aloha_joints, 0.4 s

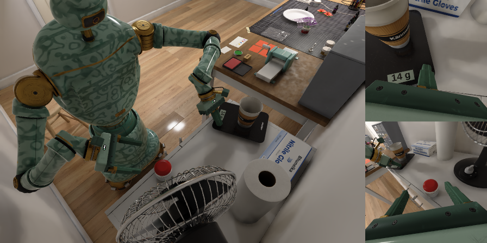R joints 42 38 -13 137 -145 87 -21, 520 -133 129, 58 67 -47, 75 -66 0, 91. L joints 92 54 -79 120 -158 93 38, 593 224 34, 57 -2 -82, -4 -100 -1, 0. Torso joints 167. Camera 851 -253 709, -44 44 -79, 73 69 -2
[1.607, 0.940, -1.384, 2.098, -2.755, 1.624, 0.656, 0.00, 0.735, 0.668, -0.234, 2.392, -2.530, 1.522, -0.367, 0.83, 0.167]

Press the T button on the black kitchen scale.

[1.676, 0.949, -1.359, 2.123, -2.704, 1.695, 0.615, 0.00, 0.735, 0.668, -0.234, 2.393, -2.531, 1.522, -0.366, 0.83, 0.168]
